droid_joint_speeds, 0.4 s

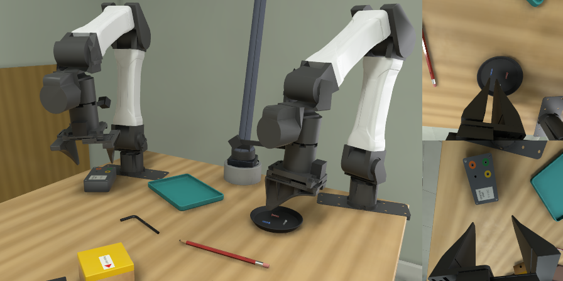R joints 5 -9 119 72 89 -18, 236 -294 894, -5 2 -100, -38 92 4, 75. L joints 35 -7 129 56 87 109, 235 116 848, -1 -7 -100, -96 27 -1, 11. Camera 952 222 1178, -91 -30 -27, -32 95 2

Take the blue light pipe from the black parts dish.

[0.01, 0.19, 0.17, 0.17, 0.21, 0.10, 0.00, 0.00, 0.00, 0.00, 0.00, 0.00, 0.00, 0.85]
